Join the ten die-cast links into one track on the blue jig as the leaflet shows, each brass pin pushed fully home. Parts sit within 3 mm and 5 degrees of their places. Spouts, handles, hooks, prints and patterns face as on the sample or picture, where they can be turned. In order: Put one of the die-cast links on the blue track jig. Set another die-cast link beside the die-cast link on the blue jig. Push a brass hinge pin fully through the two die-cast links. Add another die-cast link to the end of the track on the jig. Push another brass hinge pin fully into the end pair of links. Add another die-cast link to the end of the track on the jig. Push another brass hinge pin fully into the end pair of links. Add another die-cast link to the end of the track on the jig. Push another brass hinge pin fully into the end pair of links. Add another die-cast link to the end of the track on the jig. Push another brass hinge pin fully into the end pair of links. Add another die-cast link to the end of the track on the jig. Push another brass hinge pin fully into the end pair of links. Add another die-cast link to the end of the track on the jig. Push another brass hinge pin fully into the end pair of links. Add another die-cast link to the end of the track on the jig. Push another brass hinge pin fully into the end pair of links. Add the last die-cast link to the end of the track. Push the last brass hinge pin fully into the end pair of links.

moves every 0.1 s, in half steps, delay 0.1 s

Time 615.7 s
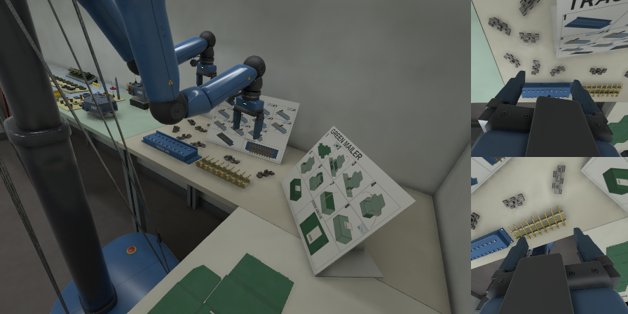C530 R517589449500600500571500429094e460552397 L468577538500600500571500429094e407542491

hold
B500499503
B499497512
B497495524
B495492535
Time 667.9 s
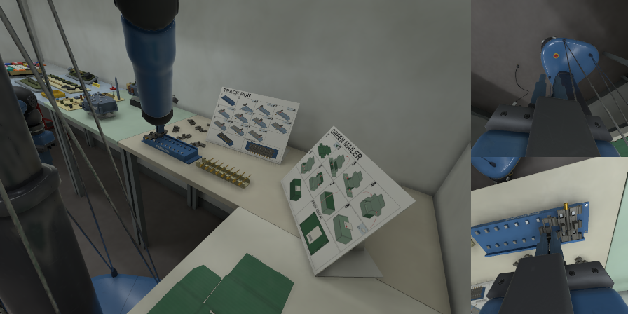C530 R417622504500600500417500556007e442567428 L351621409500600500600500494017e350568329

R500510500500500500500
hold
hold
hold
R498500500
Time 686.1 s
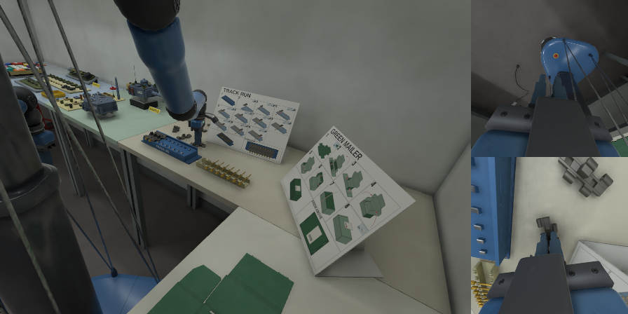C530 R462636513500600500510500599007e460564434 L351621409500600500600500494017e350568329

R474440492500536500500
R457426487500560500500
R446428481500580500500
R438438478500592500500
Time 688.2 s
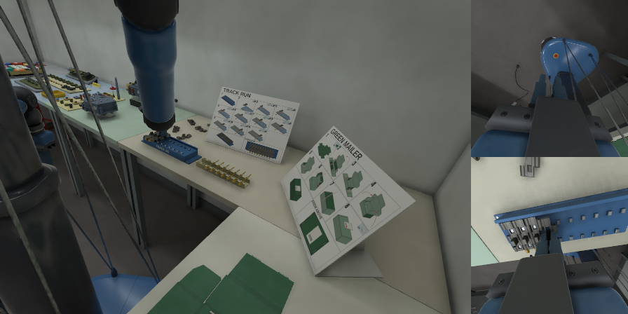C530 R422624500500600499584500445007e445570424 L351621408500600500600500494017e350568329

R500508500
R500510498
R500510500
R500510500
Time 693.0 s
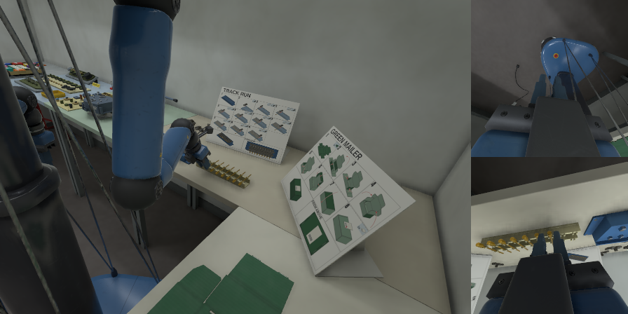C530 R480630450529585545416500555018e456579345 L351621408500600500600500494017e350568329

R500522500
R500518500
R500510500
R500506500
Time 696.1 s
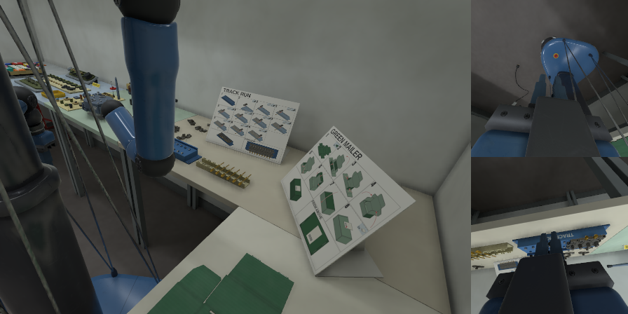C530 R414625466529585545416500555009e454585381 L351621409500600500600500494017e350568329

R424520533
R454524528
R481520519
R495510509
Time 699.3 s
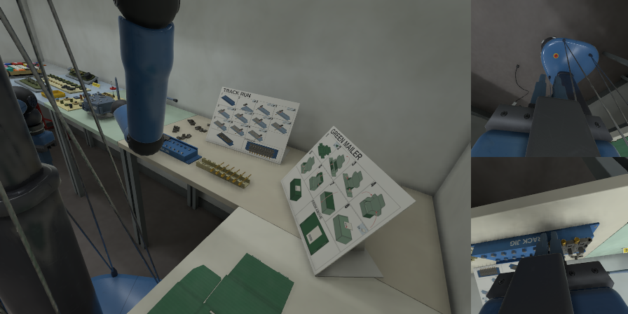C530 R412633491529585544417500556009e441580400 L351621409500600500600500494017e350568329

hold
hold
hold
hold
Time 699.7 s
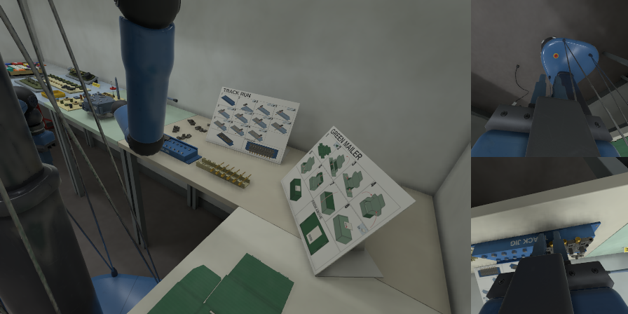C530 R412633491530585544417500556018e441580400 L352621409500600500600500494017e350568329

hold
hold
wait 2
R495482493
R492466489500500500511
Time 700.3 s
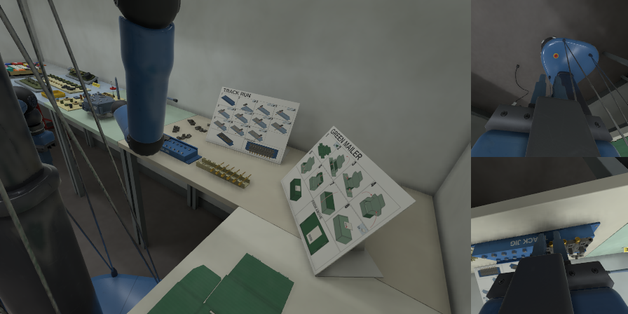C530 R412632491530585544417500556018e441580400 L351621409500600500600500494017e350568329

R494464491
R497466496
R503466506
R508466513
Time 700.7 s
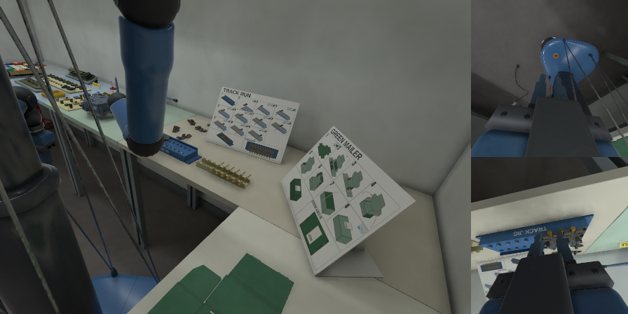C530 R411624490530585544417500556029e441580399 L351621408500600500600500494017e350568329

R508480509
R503492504
hold
hold
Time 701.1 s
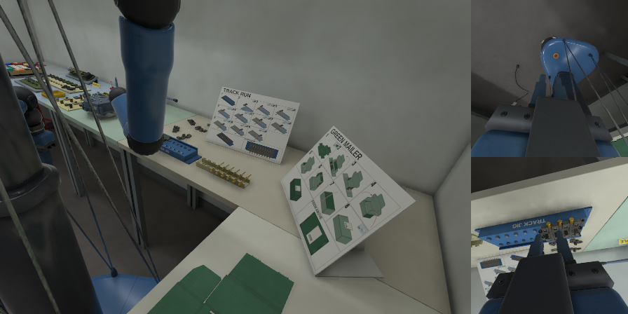C530 R412620491530585544417500556029e441580401 L351621409500600500600500494017e350568329

hold
B503500498
B509499496
B516497493
B522496490
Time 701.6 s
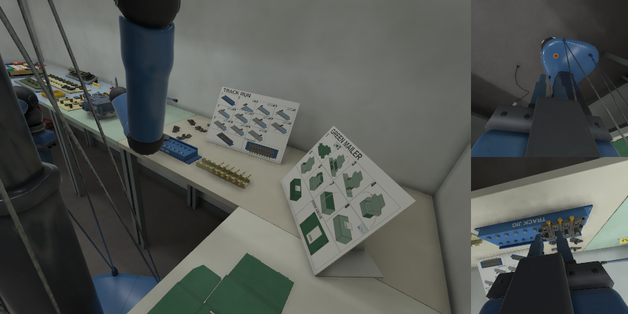C530 R413620492530584544417500556029e441580402 L352620410500600500600500494017e350568331

B528496487
B533495486
B536494484
B538493483
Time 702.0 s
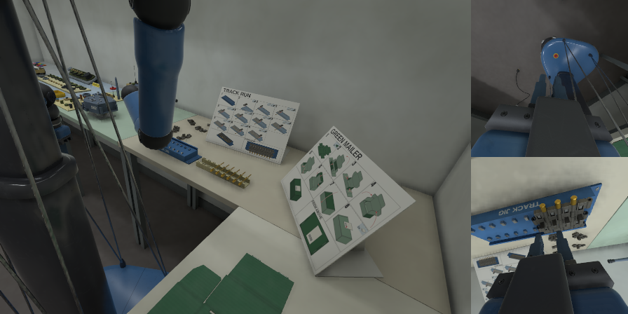C530 R421620504532585543420500559029e446580412 L357621424500600500599500490017e352568345

B539493482
B539493482
B539494482
B538494482
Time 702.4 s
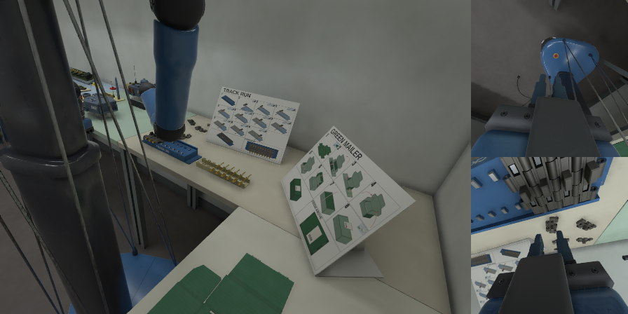C530 R433621520534585541423500564029e453580427 L364621444500600500599500484017e355568365

B535494484
B531495486
B526496488
B520496490
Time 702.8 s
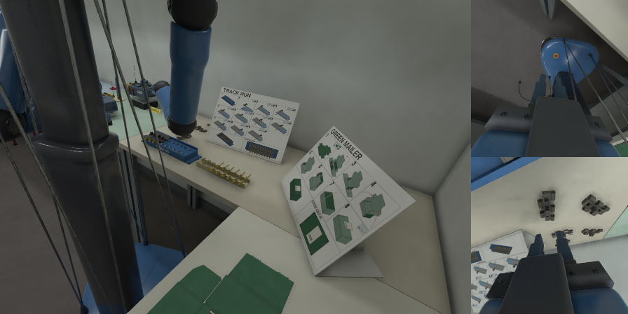C530 R445621534536585539426500568029e460580440 L372621461500600500598500480017e359568383

B514497493
B508499496
hold
hold
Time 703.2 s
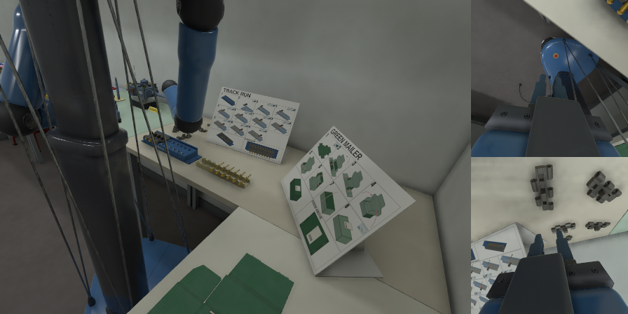C530 R451621540537585538428500569029e463580446 L377621469500600500597500477017e361568390

hold
hold
hold
hold
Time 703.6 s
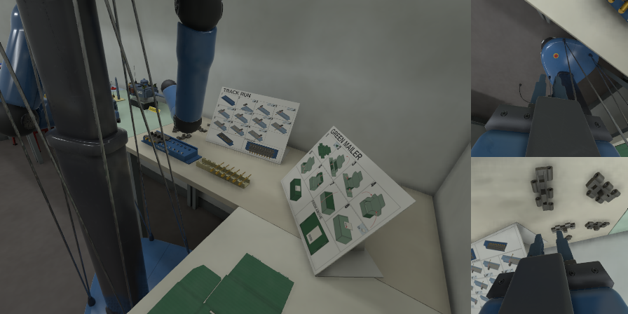C530 R450620539537585539428500569029e463580445 L376621468500600500597500477017e361568390

hold
hold
hold
R504482494503506503500
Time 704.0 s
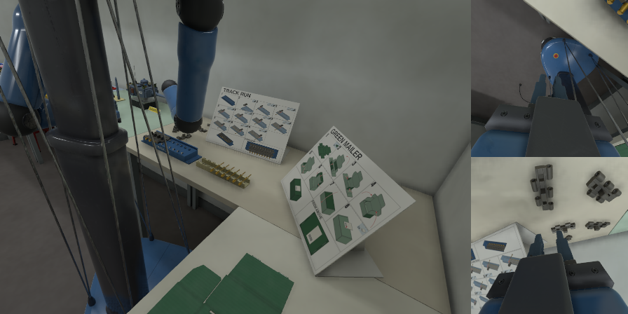C530 R450621540537585539428500569029e463580446 L376621469500600500597500477017e361568390

R514466486505516509500
R531460468511536519500
R550462451519558529500
R564478440523572534500
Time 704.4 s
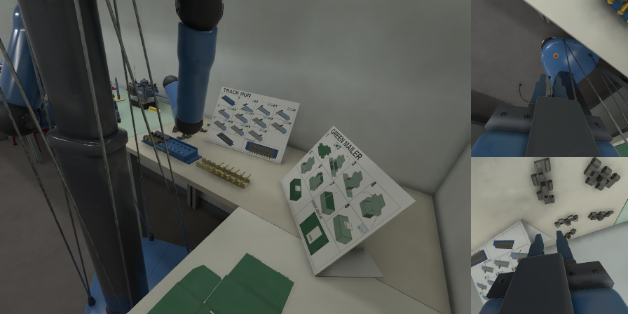C530 R454614536536586538439491579029e465581443 L376621469500600500597500477017e361568390

R570494435526580538500
R570500435524582538500
R573500436523584536500
R574502440523586534500
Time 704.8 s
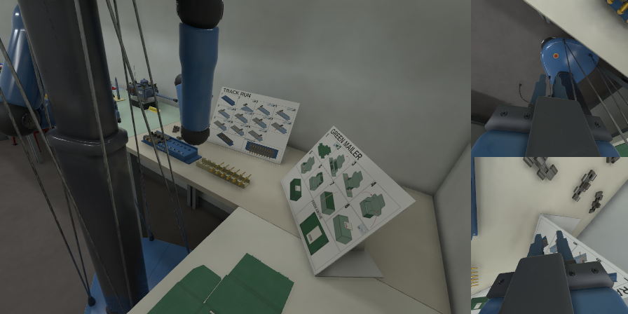C530 R468612522531589534498465594029e473584430 L376621468500600500597500477017e361568390

R575502442521586535500
R578500443520586533500
R580500444519586531500
R580502449519586531500
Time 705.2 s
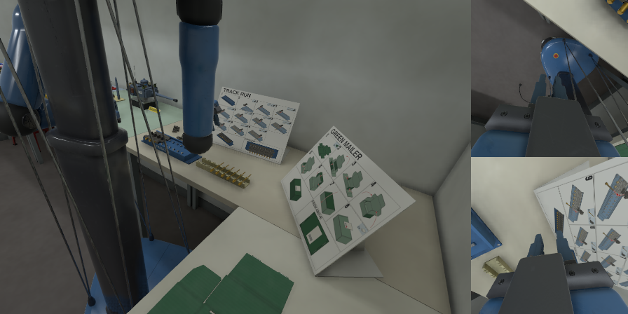C530 R485612509528591529564460565029e476585417 L376621468500600500597500477017e361568390

R580502451518588532500
R583500452517588530500
R583500454516588526500
R584500456514590527500
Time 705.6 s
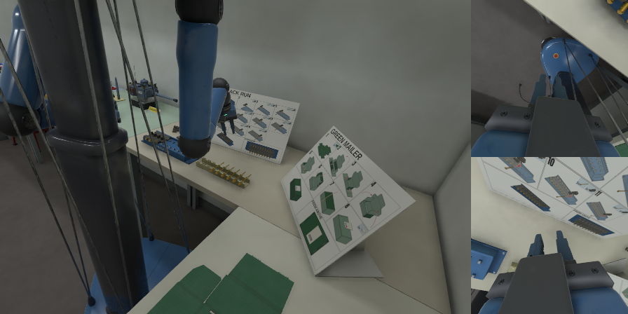C530 R504612498523594525597475503029e474585410 L376621468500600500597500477017e361568390

R585500458514590527500
R588500461511590526500
R589500463510590524500
R589500464510592522500
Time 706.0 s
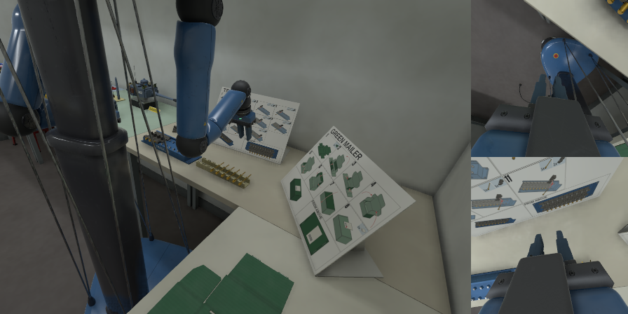C530 R523612488518596521579498438029e473585413 L376621468500600500597500477017e361568390

R588502467507592521500
R591500468507592521500
R591498470507592519500
R592500472506592517500
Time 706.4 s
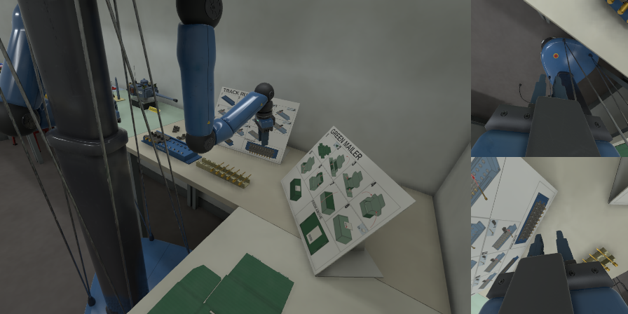C530 R543612480514598516518513403029e480585421 L376621468500600500597500477017e361568390

R591500475504592518500
R592498478503592516500
R593498480503594514500
R593500480503594514500
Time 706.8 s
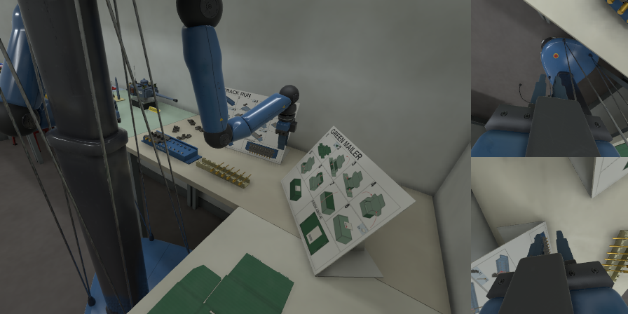C530 R563612475510599511448514416029e494583429 L376621468500600500597500477017e361568390

R593500482500594513500
R594502484500594511500
R595510486499594509500
R593526488497594510500
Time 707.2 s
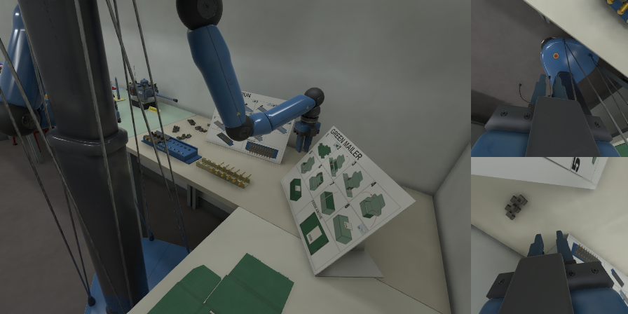C530 R584613471505600506404507472029e511576435 L376621468500600500597500477017e361568390

R592542489496592508500
R582554492498582505500
R566556496497566503500
R539544497498540501500
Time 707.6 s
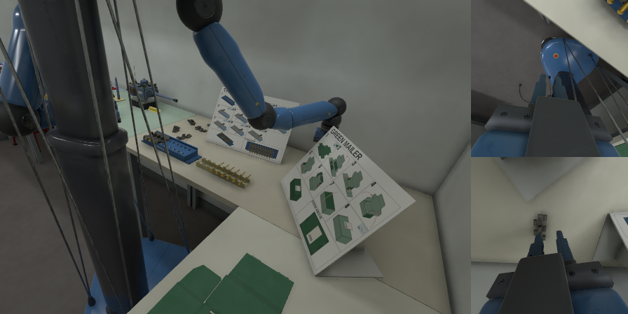C530 R604622468500600501408500539029e529565438 L376621468500600500597500477017e361568390

R515528499499516498500
R503514501499504498500
hold
R499500503
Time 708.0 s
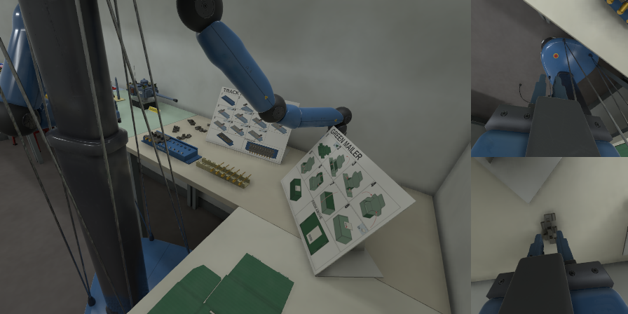C530 R610629467500600500417500556029e535560440 L376621468500600500597500477017e361568390

hold
hold
hold
R500510500
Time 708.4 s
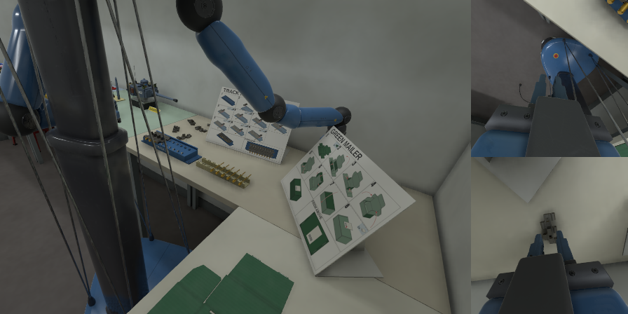C530 R609629468500600500417500556029e535560440 L376621468500600500597500477017e361568390

R501522502500502500500
R501528502
R501528502
R501522502
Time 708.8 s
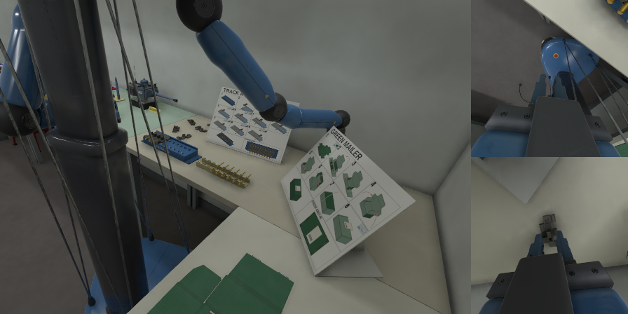C530 R609633468500600500417500557029e536559441 L376621468500600500597500477017e361568390

R501514502
R500506500
hold
hold
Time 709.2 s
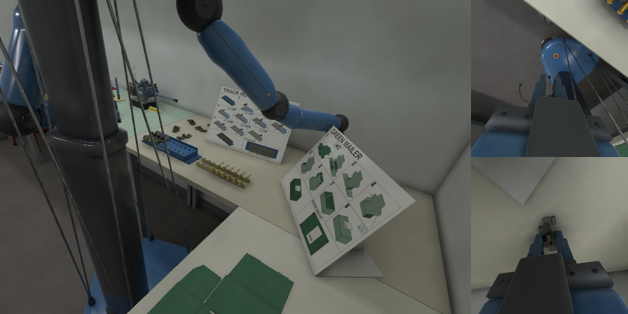C530 R610636468500600500417500557029e537558441 L376621468500600500597500477017e361568390

R500500500500500500472
hold
hold
hold
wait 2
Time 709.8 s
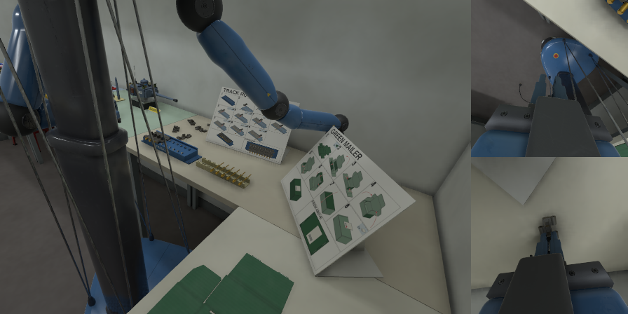C530 R610636468500600500417500557008e537558441 L376621468500600500597500477017e361568390

hold
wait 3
R499484498
R499466498
R498448501
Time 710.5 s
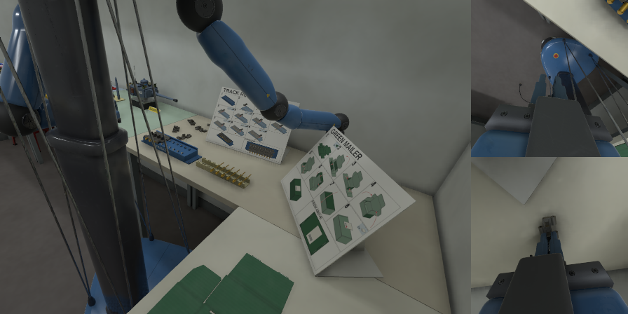C530 R610634468500600500417500557007e537558441 L376621468500600500597500477017e361568390

R496434501500496500500
R479440501500480500500
R460458499500460500500
R434480498500434500500
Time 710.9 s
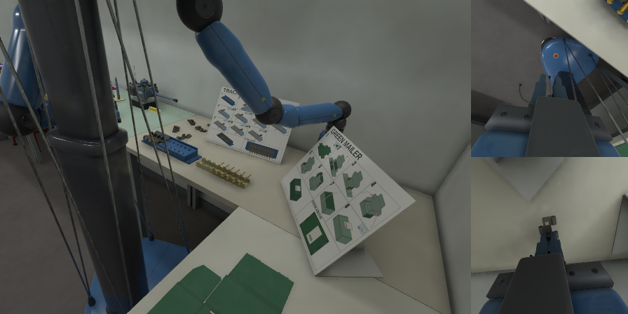C530 R607622468501600500412500547007e533562440 L376621468500600500597500477017e361568390

R413494499498414501500
R403500500498406501500
R399500502501404502500
R399502502499402503500
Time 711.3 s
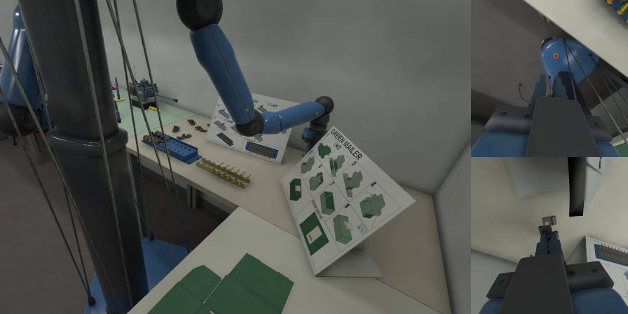C530 R588620468501600500401501484007e517573436 L376621468500600500597500477017e361568390

R399502503498402501500
R401502503500402500500
R401502503501402502500
R400500505499402503500
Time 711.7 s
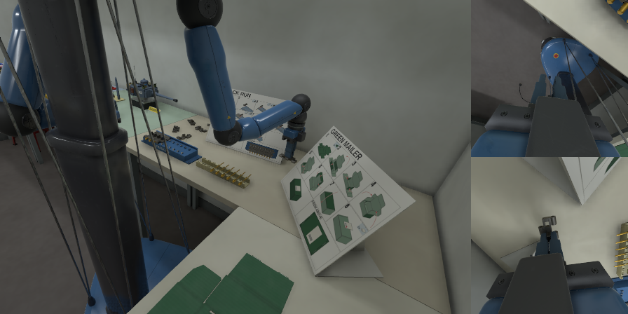C530 R566620469501600500438501421007e500581431 L376621469500600500597500477017e361568390

R399500508498402501500
R401502507500402500500
R399502508499402503500
R400500510499402503500
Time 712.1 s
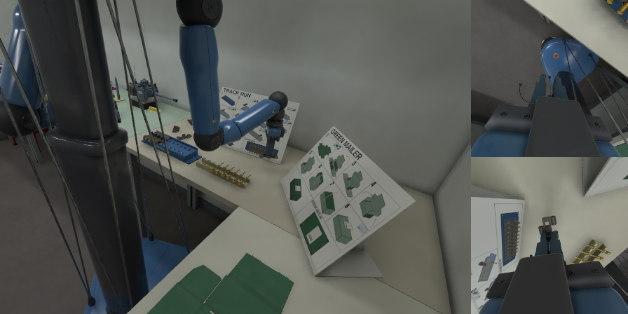C530 R543620470501600500509500400007e484585424 L376621469500600500597500477017e361568390

R402500511501402502500
R403502513500402500500
R402502515500402500500
R402500515501402502500
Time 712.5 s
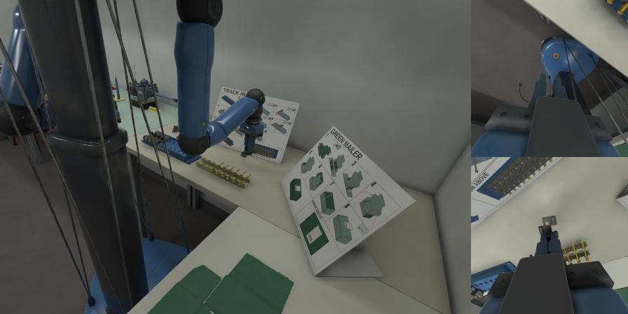C530 R521620473501600500575499434007e473585415 L376621468500600500597500477017e361568390

R404500517499404503500
R403502519499404503500
R401502520501402502500
R404500521501402502500
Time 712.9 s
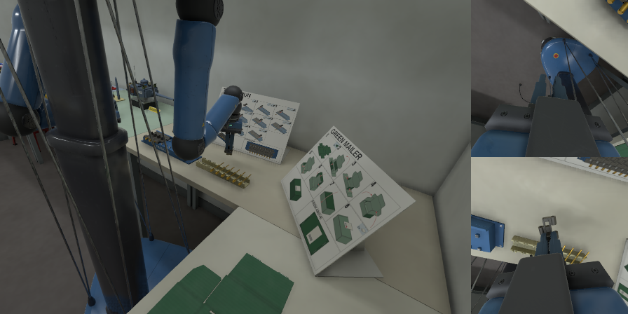C530 R500620476501600500600499503007e471584406 L376621468500600500597500477017e361568390

R404500521501402502500
R402500524501402502500
R403500526500404500500
R402500528500402500500
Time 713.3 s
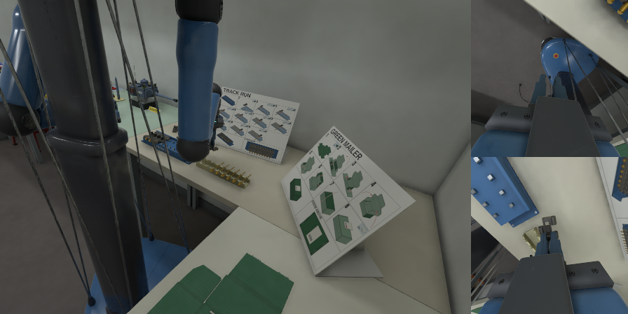C530 R478620481501600500571499570007e475584404 L376621468500600500597500477017e361568390

R402502530499402503500
R403502532499402503500
R403500532501402502500
R403500532501404502500
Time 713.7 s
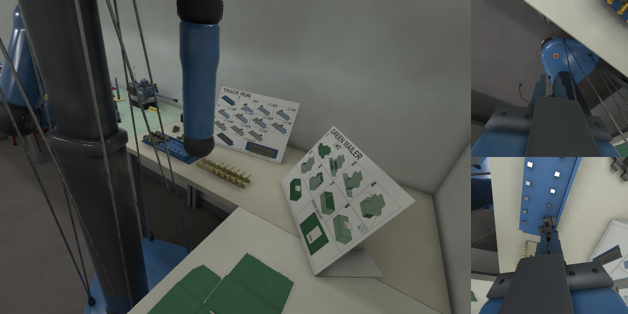C530 R457621487501600500503500600007e478585412 L376621468500600500597500477017e361568390

R403500532501404502500
R406500533500404500500
R412500533500410500500
R431502528499432503500
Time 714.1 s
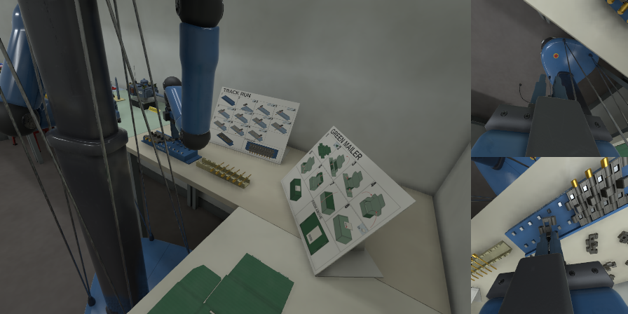C530 R436621493501600500436501577007e473585424 L376621468500600500597500477017e361568390

R455504518499456503500
R479510507501478502500
R494516502
R500512500
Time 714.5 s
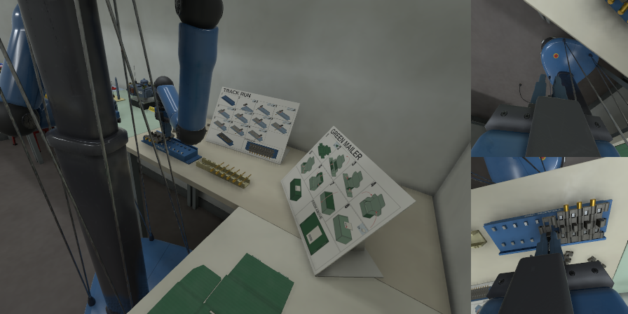C530 R428623497500600500416500555007e469584431 L376621469500600500597500477017e361568390

hold
hold
hold
R497500503
